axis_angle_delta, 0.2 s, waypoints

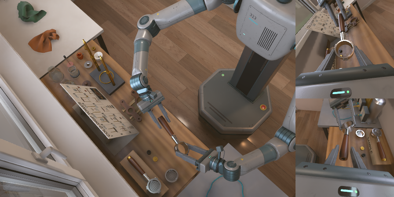R 687 -63 909, 7 70 -71, 99 -12 -1, 45. L 706 97 871, 26 -87 -43, -86 -1 -51, 71. Base. Camera 933 271 2148, -20 -36 -91, -74 66 -10

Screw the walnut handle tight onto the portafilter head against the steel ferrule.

right position: 0.1 0.2 -0.3; rotation: 0.82 -0.54 0.18 22.0
left position: 0.0 0.0 0.1; rotation: -0.99 -0.07 0.10 0.4; gripper: 6.1
base: 0.0 0.0 0.0
